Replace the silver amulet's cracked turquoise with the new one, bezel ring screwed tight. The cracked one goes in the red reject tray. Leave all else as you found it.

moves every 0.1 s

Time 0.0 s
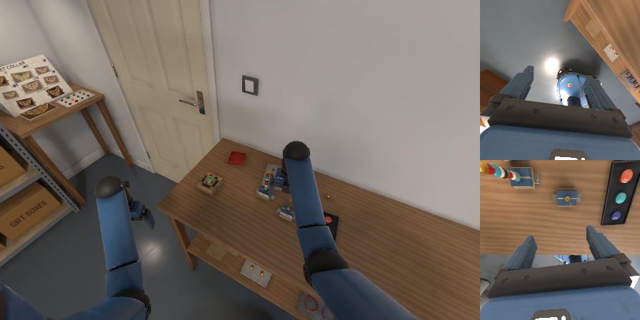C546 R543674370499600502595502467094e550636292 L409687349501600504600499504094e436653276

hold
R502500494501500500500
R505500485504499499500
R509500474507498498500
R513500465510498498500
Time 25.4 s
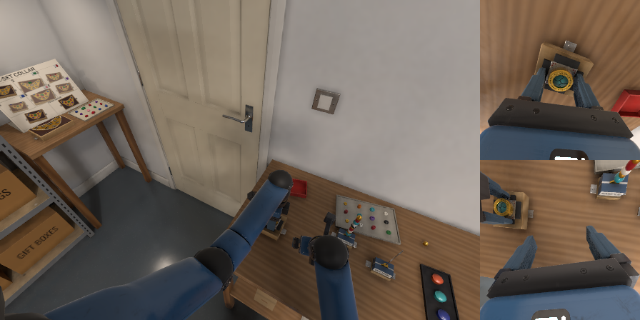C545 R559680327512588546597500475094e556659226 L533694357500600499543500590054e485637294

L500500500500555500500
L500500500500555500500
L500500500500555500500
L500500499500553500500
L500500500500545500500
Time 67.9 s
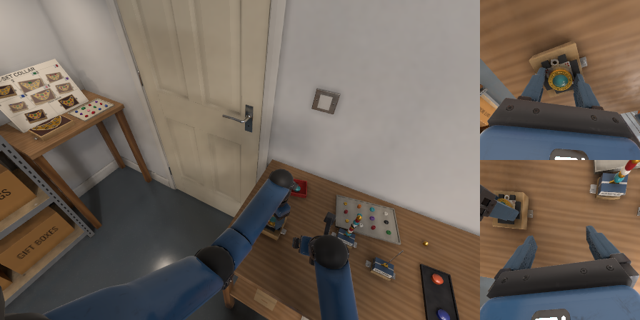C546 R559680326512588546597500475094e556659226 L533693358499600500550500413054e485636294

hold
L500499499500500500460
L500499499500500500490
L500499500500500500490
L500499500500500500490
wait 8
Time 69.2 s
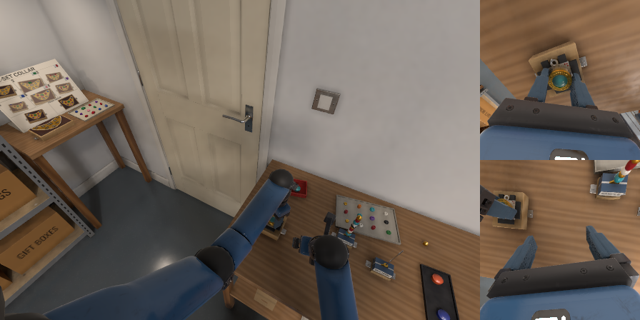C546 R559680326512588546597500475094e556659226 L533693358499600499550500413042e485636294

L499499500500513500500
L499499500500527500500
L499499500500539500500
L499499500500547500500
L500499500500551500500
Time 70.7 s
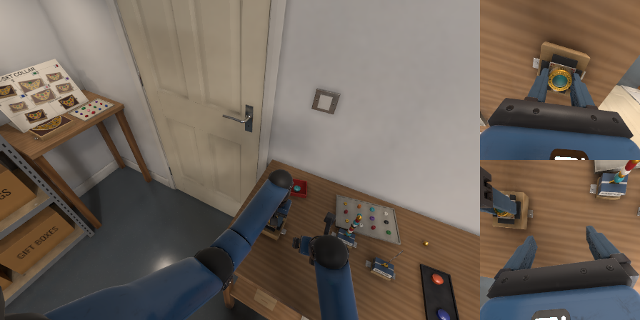C545 R559680327512588546597500475094e556659226 L533693357500600500413500550042e485637294

L501499501501552499500
L501499500500552500500
L501499500500552500500
L501499500500551500500
L501500500500551500500
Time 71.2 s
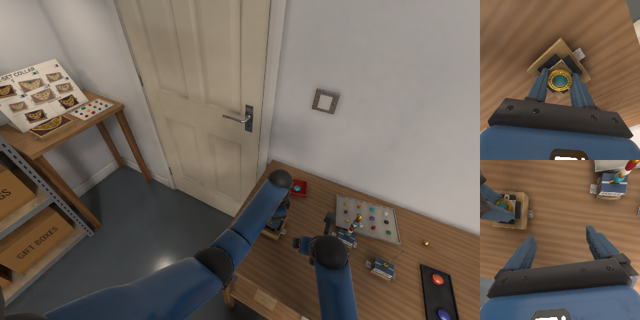C546 R559680326512588546597500475094e556659226 L533693357500600500484500599042e485637294

L501500500500552500500
L501500500500552499500
L501499500500552499500
L500499500500552499500
L500499499500552500500
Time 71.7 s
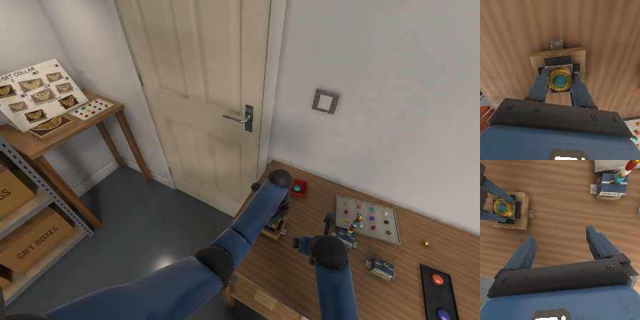C546 R559680326512588546597500475094e556659226 L533693357500600499573501568042e485636294

L501499499501550500500
L501499499500543500500
L500499499500534500500
L500500500500521499500
hold
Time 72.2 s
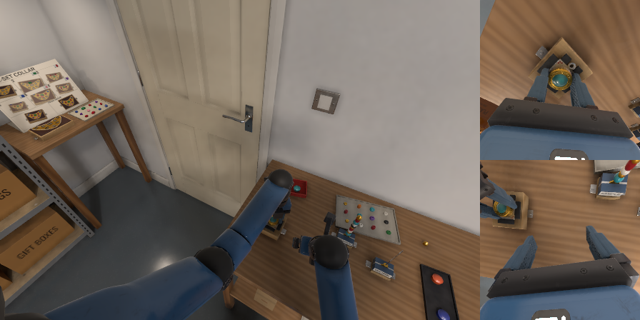C545 R559680327512588546597500475094e556659226 L533693357500600499600500506042e485636294

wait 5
L500501500
hold
hold
L500501500500501500512
hold
hold
hold
hold
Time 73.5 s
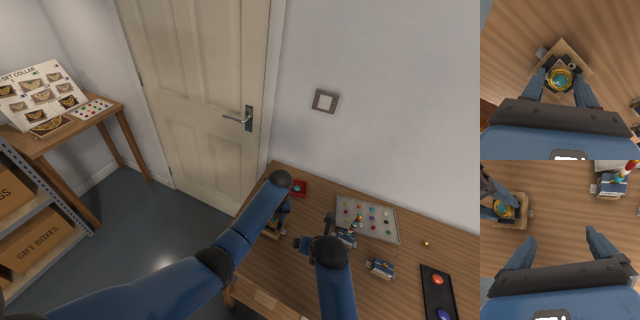C546 R559680326512588546597500475094e556659226 L533693357500600499600500506054e485636294

hold
L500493500
L500483500501501500500
L499474499504501497540
L497469495509500493500
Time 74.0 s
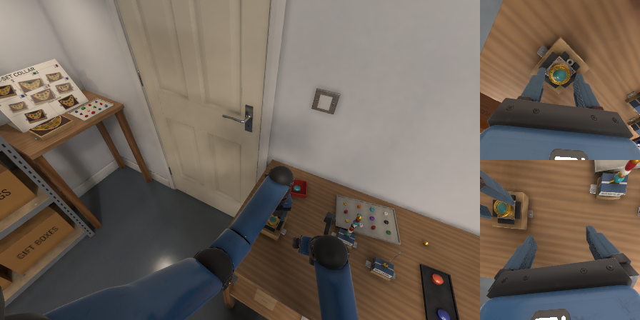C546 R559680326512588546597500475094e556659226 L533687357502600502600498505054e484638292

L493470490513499490500
L489476485515500489500
L486480481515500489500
L484482479514500489500
L485485481512500491500
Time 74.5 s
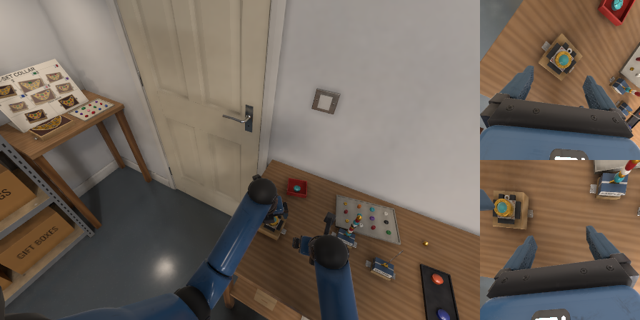C545 R559680327512588546597500475094e556659226 L527674349522594528597477502094e470652275

L488488484510500493500
L493492489506500496500
L497496495502500498500
hold
hold
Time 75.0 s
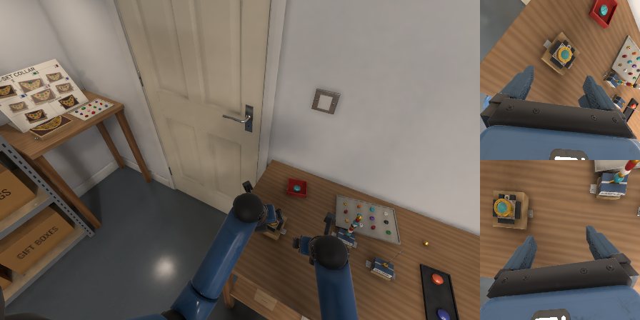C545 R559680327512588546597500475094e556659226 L523670344528588537595470499094e464656266

hold
hold
hold
hold
hold
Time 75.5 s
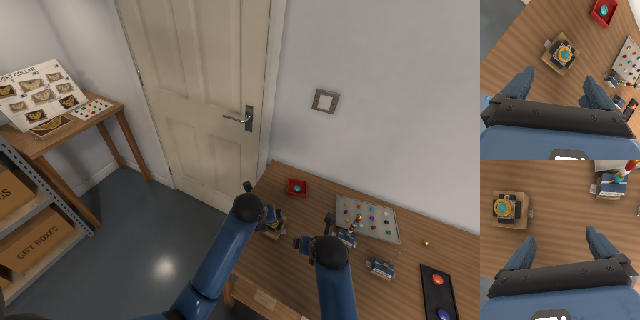C545 R559680327512588546597500475094e556659226 L523670344528589537595470499094e464656266

hold
hold
hold
hold
hold
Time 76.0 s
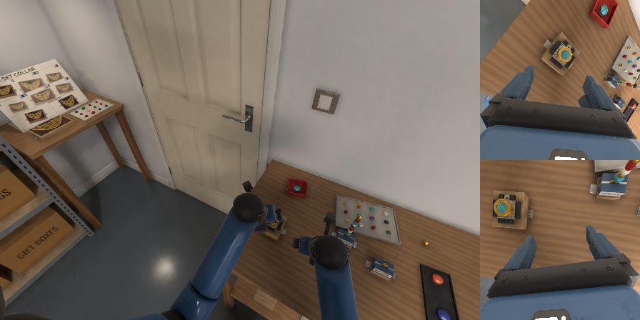C545 R559680326512588546597500475094e556659226 L523670344528589537595470499094e464656266

done
